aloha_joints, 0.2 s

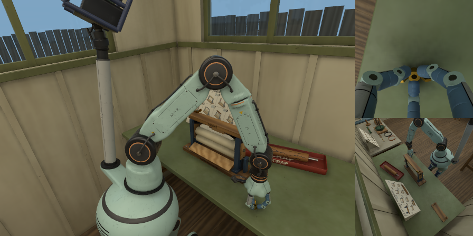R joints 50 33 119 21 23 -64, 237 -332 18, 0 1 -100, 100 -10 0, 13, tips 0 -13 146, 12 7 147, -14 8 146. Torso joints 208. Base. Camera -347 -580 740, 57 68 -45, 74 -67 -8
[0.878, 0.578, 2.069, 0.367, 0.407, -1.112, 0.09, 0.000, -0.013, 0.146, 0.012, 0.007, 0.147, -0.014, 0.008, 0.146, 0.208, 0.000, 0.000, 0.000]

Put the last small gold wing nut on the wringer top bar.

[0.879, 0.568, 2.071, 0.360, 0.414, -1.106, 0.00, 0.000, -0.004, 0.141, 0.001, 0.000, 0.140, -0.002, 0.001, 0.139, 0.208, 0.000, 0.000, 0.000]
